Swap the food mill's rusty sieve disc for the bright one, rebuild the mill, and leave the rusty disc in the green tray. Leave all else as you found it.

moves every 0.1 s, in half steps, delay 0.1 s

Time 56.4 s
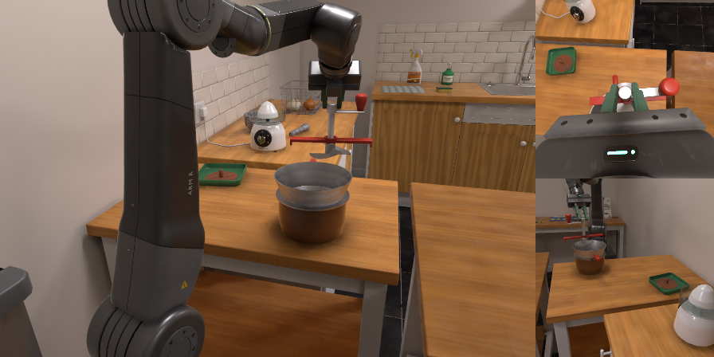C523 R531546474508575566599500488023e467492368

R445536439
R465542458
R481538477
R492522492
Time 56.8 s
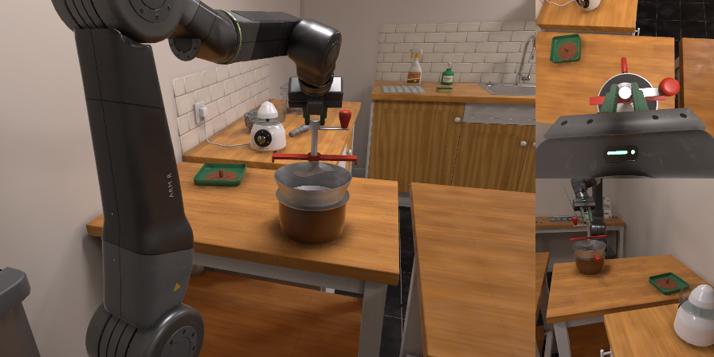C523 R521553463508575566599500488023e458489355

R497506497
hold
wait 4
R500498500
hold
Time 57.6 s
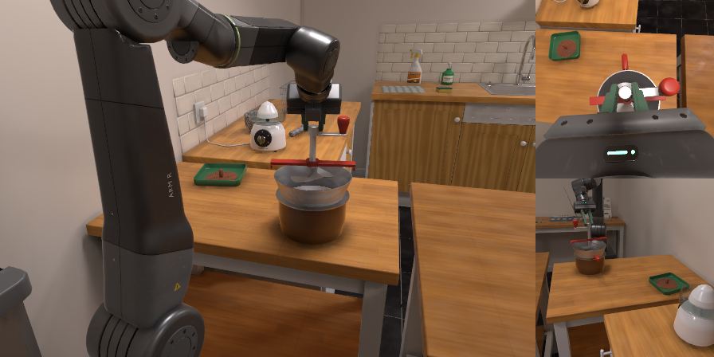C523 R521555463507575566599500488023e458489355

hold
hold
R500514498
R500532498
R499546498
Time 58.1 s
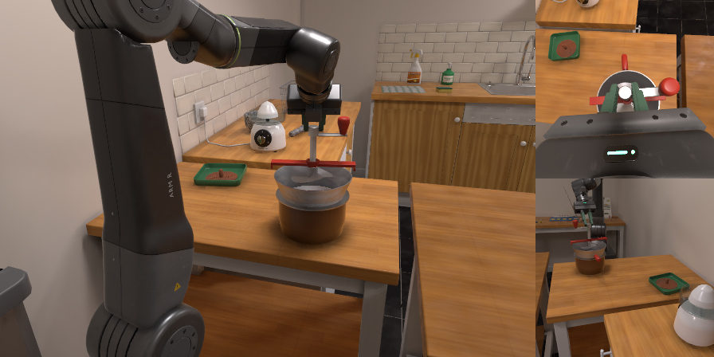C523 R521557463507575566599500488023e458489355

R499550498
R499546498
R499540498
R499536498
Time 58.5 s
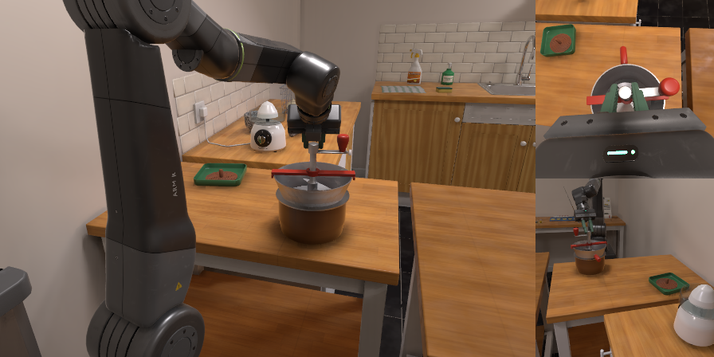C523 R521567463507575566599500488023e460490358

R499530498
R499524498
R499516498
hold
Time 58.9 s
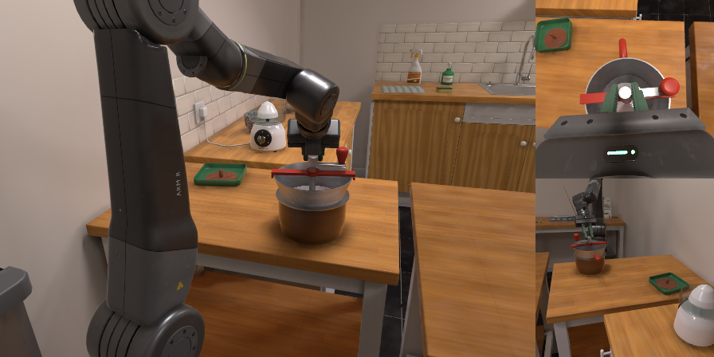C523 R521575463507575566599500488023e461490360

R499500498
hold
hold
R500498500500500500515
R500498500500500500508
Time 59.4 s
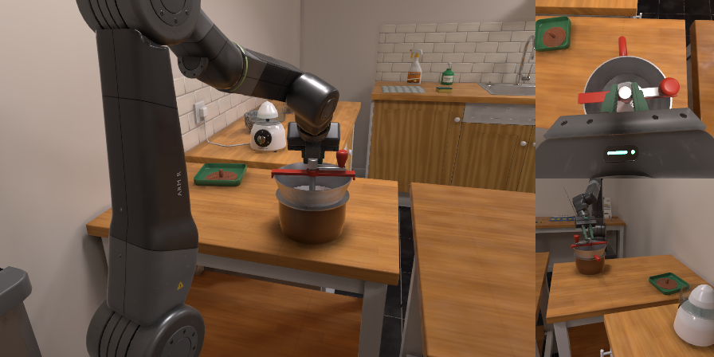C523 R521576463507575566599500488023e461490361

hold
R499498498
hold
hold
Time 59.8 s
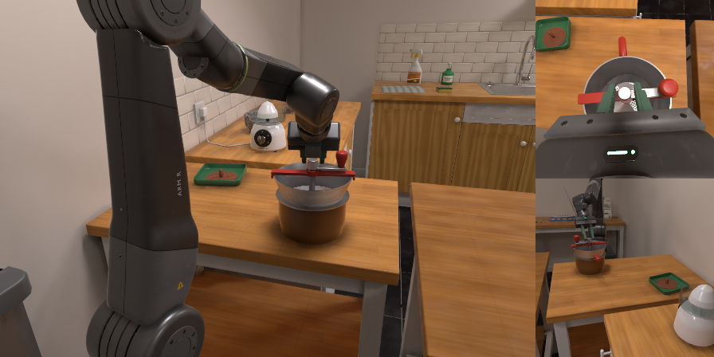C523 R521576463507575566599500488031e461490361

R499496498
R499478498
R496460499
R484456500
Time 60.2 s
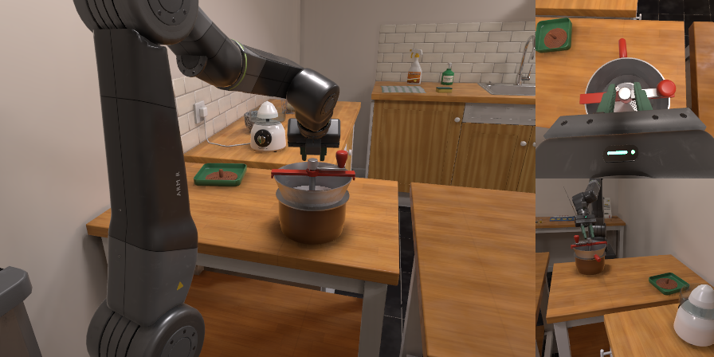C523 R521573462507575566599501488031e461490360

R468464502
R454480503
R448498503
R460520502
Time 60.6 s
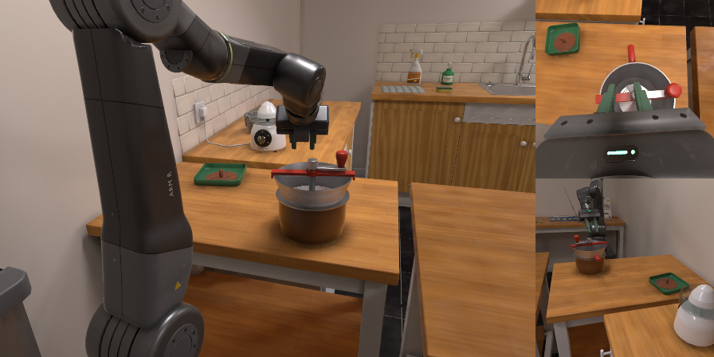C523 R513567463507575565599500488031e457489355

R479538501
R494550500
R500552498
R503542497
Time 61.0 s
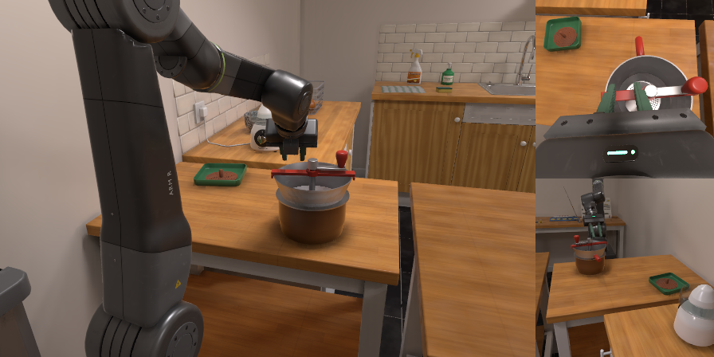C523 R509576464507575565599500488031e457489356

R502528499
R500520498
R499514498
R499512498
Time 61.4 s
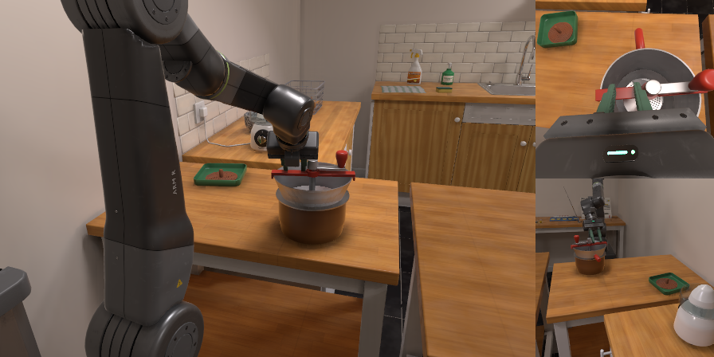C523 R510581463508575566599500488031e459490359

hold
hold
R498492491
R498470483
R498444477
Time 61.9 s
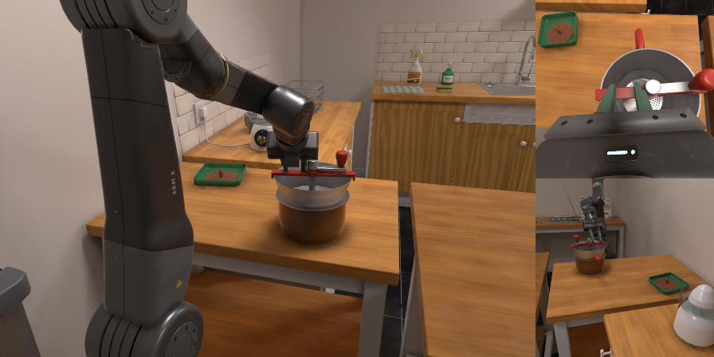C523 R510581463507575566599500488031e458490358

R495432470498500500540
R494422457500500500540
R494416449500500500540
R495416445500500500540
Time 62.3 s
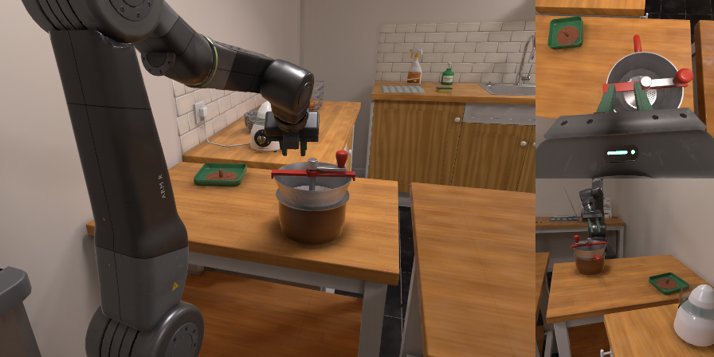C523 R509567456507575566599500488031e453489347

R494422449500500500540
R496438460500500500531
R497458472
R499478489
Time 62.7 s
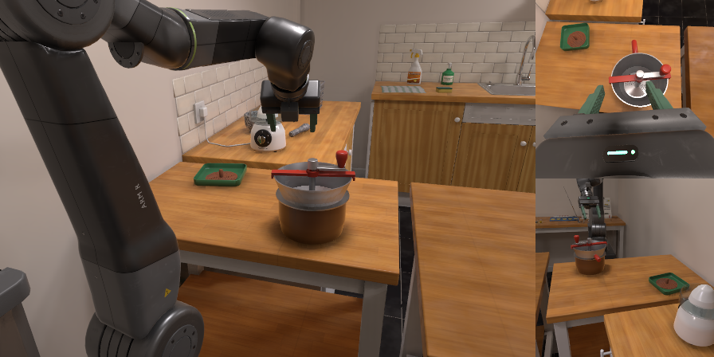C523 R508550445508575566599500488084e446490335

R499494498
hold
hold
R500500500
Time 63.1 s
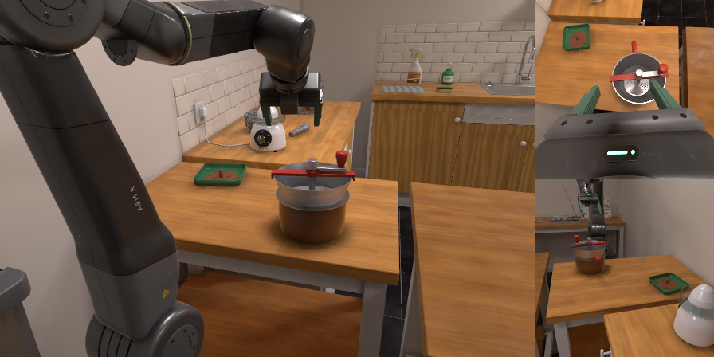C523 R508547444507575566599500488090e445490333

hold
hold
hold
hold
R500502500
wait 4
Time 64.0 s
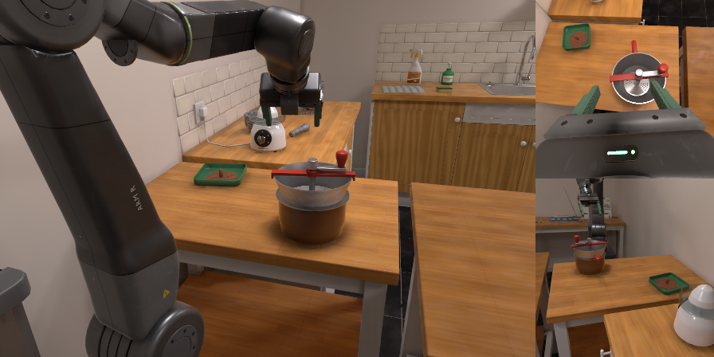C523 R508547444507575566599500488090e445490333

hold
hold
hold
hold
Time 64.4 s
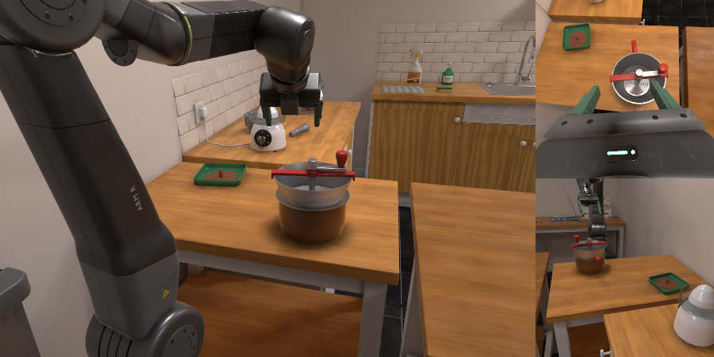C523 R508547444507575566599500488090e445490333

hold
hold
hold
hold
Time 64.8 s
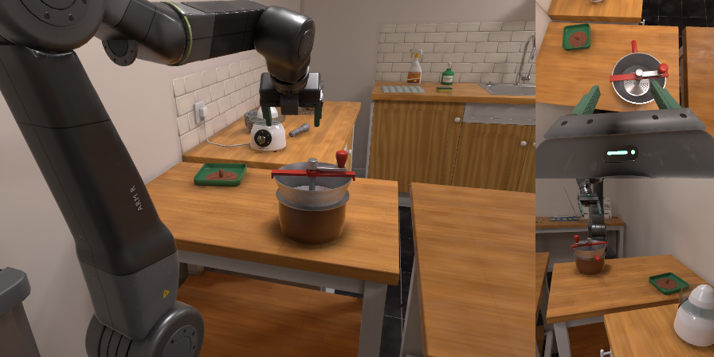C523 R508547444507575566599500488090e445490333

done
